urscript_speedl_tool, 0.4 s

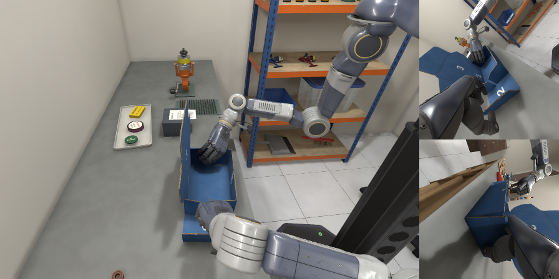R -10 589 636, -64 76 -11, 6 -9 -99, 7, tips 14 32 125, 21 54 124, 5 54 125, -13 54 122, -28 54 110. L 13 529 311, -26 96 8, 0 8 -100, 25, tips 16 -19 106, 17 -74 107, 7 -44 74, -10 -40 66, -21 -39 59. Base. Camera 616, 1 61 79, 100 -1 0

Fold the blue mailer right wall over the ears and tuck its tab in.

speedl(in_tool([-0.011, 0.002, -0.012, 0.00, 0.01, 0.00]), a=5) # right
rq_move(255) # right
set_thumb([0.001, -0.003, 0.000]) # right
set_index([0.000, 0.000, 0.000]) # right
set_middle([-0.003, 0.004, 0.003]) # right
set_ring([0.000, 0.000, 0.000]) # right
set_little([0.000, 0.000, 0.000]) # right
speedl(in_tool([-0.002, -0.001, 0.001, 0.00, 0.01, 0.00]), a=5) # left
rq_move(188) # left
set_thumb([0.000, 0.000, 0.000]) # left
set_index([0.000, 0.000, 0.000]) # left
set_middle([0.000, 0.000, 0.000]) # left
set_ring([0.000, 0.000, 0.000]) # left
set_little([0.000, 0.000, 0.000]) # left
set_base([0.000, 0.000, 0.000])
